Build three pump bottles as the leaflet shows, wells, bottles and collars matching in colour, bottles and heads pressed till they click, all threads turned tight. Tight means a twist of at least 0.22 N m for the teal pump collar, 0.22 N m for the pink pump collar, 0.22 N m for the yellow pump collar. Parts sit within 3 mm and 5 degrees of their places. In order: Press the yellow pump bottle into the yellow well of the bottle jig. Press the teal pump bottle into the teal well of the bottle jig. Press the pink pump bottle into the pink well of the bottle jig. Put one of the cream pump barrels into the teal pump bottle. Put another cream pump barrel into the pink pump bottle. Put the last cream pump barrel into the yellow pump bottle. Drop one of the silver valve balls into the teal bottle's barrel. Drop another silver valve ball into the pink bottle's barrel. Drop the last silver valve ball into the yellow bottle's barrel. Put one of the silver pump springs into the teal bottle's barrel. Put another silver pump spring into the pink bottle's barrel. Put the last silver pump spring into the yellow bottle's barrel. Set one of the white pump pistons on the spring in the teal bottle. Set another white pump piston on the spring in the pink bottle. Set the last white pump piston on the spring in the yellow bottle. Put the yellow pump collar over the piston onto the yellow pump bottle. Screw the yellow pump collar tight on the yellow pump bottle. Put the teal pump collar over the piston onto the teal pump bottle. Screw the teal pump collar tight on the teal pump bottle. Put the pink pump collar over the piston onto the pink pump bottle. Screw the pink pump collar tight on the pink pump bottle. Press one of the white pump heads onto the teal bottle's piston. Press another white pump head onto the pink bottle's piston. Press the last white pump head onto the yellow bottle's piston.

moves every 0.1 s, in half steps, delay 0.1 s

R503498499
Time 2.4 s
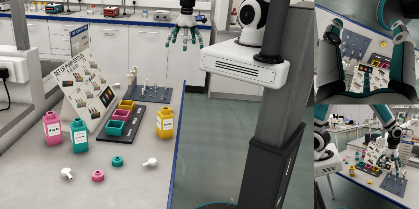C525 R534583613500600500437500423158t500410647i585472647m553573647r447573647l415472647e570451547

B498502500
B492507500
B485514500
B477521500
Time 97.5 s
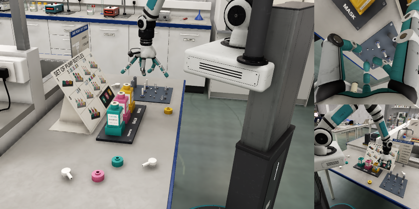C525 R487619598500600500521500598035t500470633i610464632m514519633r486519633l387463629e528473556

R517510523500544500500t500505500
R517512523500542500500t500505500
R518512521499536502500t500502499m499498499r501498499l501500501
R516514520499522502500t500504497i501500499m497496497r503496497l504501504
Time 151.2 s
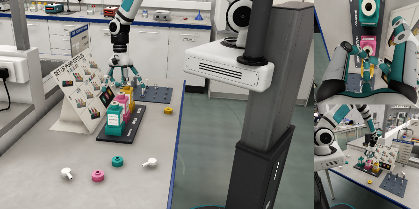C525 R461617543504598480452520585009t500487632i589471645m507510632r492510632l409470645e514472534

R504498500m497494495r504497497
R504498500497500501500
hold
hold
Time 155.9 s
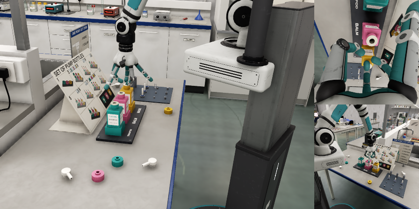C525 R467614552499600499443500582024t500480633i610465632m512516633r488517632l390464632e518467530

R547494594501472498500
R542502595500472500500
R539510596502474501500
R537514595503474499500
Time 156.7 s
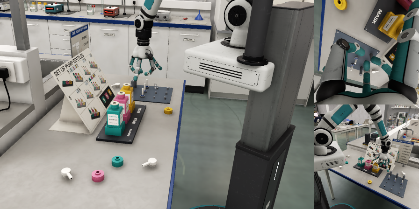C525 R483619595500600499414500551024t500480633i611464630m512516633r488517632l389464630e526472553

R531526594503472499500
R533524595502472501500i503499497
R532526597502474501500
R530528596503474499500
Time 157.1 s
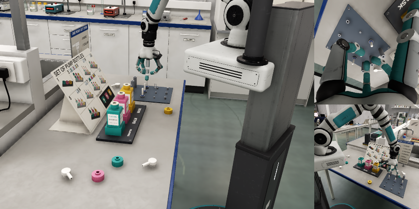C525 R490625616500600499405500531024t500480633i611464631m512516633r488517632l389464630e529481565

R529530593503472499500i502499498
R530534591502472501500
R528540588502474501500
R526546582502474501500
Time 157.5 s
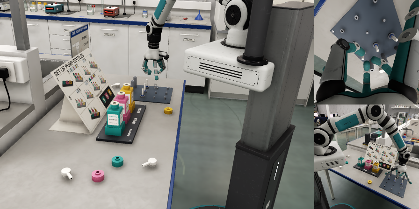C525 R496633638500600499401500510024t500480633i613463629m512516633r488517632l388464630e532494576

R521550566502476501500
R514550542502482501500
R507536517503488499500
R504514505
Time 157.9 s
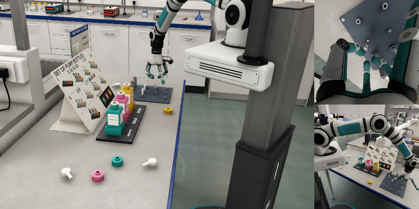C525 R500644650500600499400500494024t500480633i613463629m512516633r488517632l388464630e535510584

R500500500
hold
hold
hold
hold
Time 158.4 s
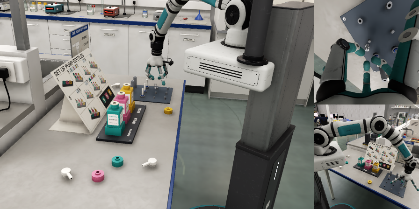C525 R500645651500600500400500493024t500480633i613463629m512516633r488517632l388464630e534512585

R499498497
hold
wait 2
R503520495
R504542493
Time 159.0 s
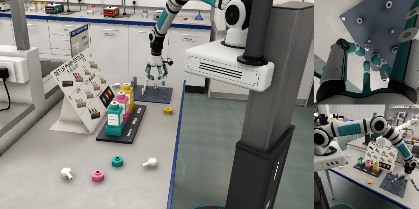C525 R499645651500600500400500493024t500480633i613463629m512516633r488517632l388464630e534512585

R505550496
R503542499
R501524498
hold
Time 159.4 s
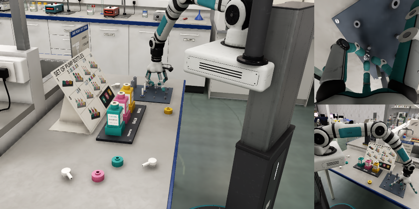C525 R500655650500600500400500493024t500480633i613463629m512516633r488517632l388464630e534520586

hold
Rt500502500m499498500r501498500l499500499
Rt500505500m497496500r503496500
Rt500505500m497496500
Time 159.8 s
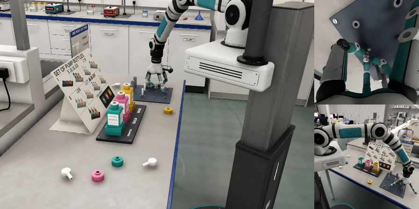C525 R500656650500600500400500493022t500481633i613463629m511515633r489516633l389464631e534521586

Rt500505500m497496500r503496500l498499498
Rt500505500m497496500r503496500
Rt500504500r503496500
Rt500502498i499500501m498498498r501498498l499500499
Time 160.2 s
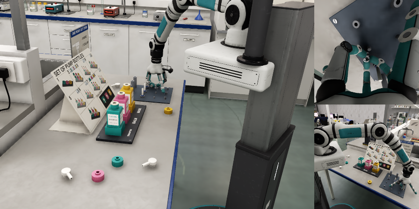C525 R500656650500600500400500493012t500486633i613463629m508511633r492512633l389464631e534521586

Rt500504496i496501504m497496496r502497496l502501502
Rt500506494i493502506m496495494r503495494l506502505
Ri493503506r503496496l507502506
Rt500506496i494502505m496495496r503495497l507502505
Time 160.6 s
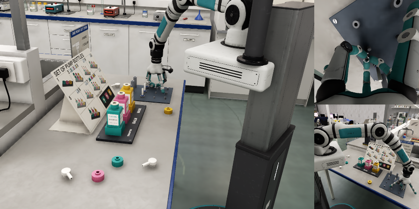C525 R500656650500600500400500493010t500487632i610464632m508510632r492511632l391465633e534521586

Ri494502505l506502505
Ri494502505l505502504
R501494498i494502504l506502504
R500472496i497501502l502501501
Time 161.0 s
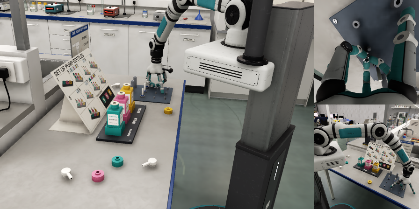C525 R500656650500600500400500493009t500488632i602467639m507510632r492511632l399467639e534521586

R497446489500498500500
R487432470499498497500i497501502l502501501
R475430446497498494500l504501503
R466434427497496494500
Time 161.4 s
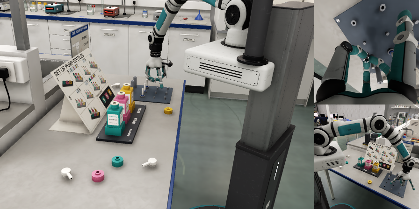C525 R498644645501600500400501492009t500488632i598468641m507510632r492511632l402469641e533511584

R464442419498496495500
R461450416498498492500r504495496l497499498
R460456415498498492500
R460458415497498494500
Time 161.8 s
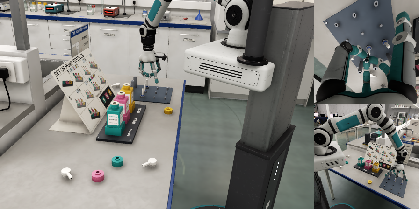C525 R489632627507600499401507489009t500488632i596469642m507510632r492511632l404469642e527496574

R461460413497496494500
R461460413497496494500
R461460413498498495500
R461460413498498495500
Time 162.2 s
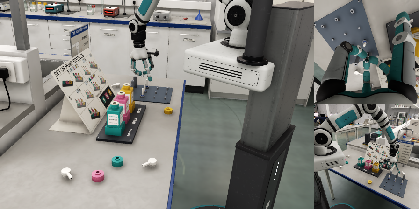C525 R480624608511599498401511487009t500488632i596469642m507510632r492511632l402468642e522486563

R461462413497496494500
R461464413497496494500
R461466413497498494500
R464476410497498494500
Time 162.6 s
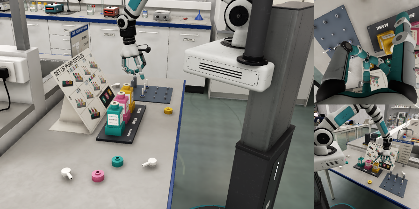C525 R471616588516599497402516484009t500488632i596469642m507510632r492511632l402468642e518479551

R467486414498496495500
R479508434497498496500
R492524459497498496500
R501520482
